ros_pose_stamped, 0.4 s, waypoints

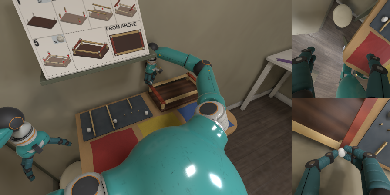R 582 -298 103, 1 4 -100, -36 93 4, 11, tips 0 -15 144, 12 14 145, -12 12 145. L 332 329 184, 0 -1 -100, 34 -94 1, 126, tips 0 75 145, 12 -74 147, -12 -74 147. Base. Camera -74 147 719, 61 -38 -69, -55 -84 -3
right_pose: {position: {x: 0.5815, y: -0.2981, z: 0.1028}, orientation: {x: -0.182, y: 0.983, z: 0.020, w: 0.011}}
right_gripper: {position: 0.0111}
right_thumb: {thumb_x: 0.0000, thumb_y: -0.0150, thumb_z: 0.1443}
right_index: {index_x: 0.0115, index_y: 0.0139, index_z: 0.1455}
right_middle: {middle_x: -0.0115, middle_y: 0.0125, middle_z: 0.1452}
left_pose: {position: {x: 0.3316, y: 0.3294, z: 0.1839}, orientation: {x: 0.985, y: 0.173, z: 0.002, w: 0.003}}
left_gripper: {position: 0.1261}
left_thumb: {thumb_x: 0.0000, thumb_y: 0.0751, thumb_z: 0.1454}
left_index: {index_x: 0.0115, index_y: -0.0741, index_z: 0.1465}
left_middle: {middle_x: -0.0115, middle_y: -0.0741, middle_z: 0.1465}
base: {forward: 0.0000, left: 0.0000, turn_left: 0.000}

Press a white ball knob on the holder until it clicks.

right_pose: {position: {x: 0.5804, y: -0.2975, z: 0.1017}, orientation: {x: -0.182, y: 0.983, z: 0.020, w: 0.011}}
right_gripper: {position: 0.0004}
right_thumb: {thumb_x: 0.0000, thumb_y: 0.0043, thumb_z: 0.1345}
right_index: {index_x: 0.0115, index_y: -0.0014, index_z: 0.1397}
right_middle: {middle_x: -0.0115, middle_y: -0.0013, middle_z: 0.1403}
left_pose: {position: {x: 0.3315, y: 0.3295, z: 0.1839}, orientation: {x: 0.985, y: 0.173, z: 0.002, w: 0.003}}
base: {forward: 0.0001, left: 0.0000, turn_left: 0.001}
